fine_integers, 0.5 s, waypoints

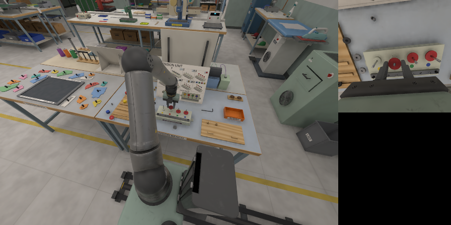R 88 -515 85, 0 0 -100, -100 1 0, 36. Base. Camera -48 75 736, 16 -62 -77, -97 -25 0
8821,-51511,8513,-22140,22257,-9,3570,0,0,0

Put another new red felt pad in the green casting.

8820,-51492,7188,-22145,22253,-22,2895,0,0,0
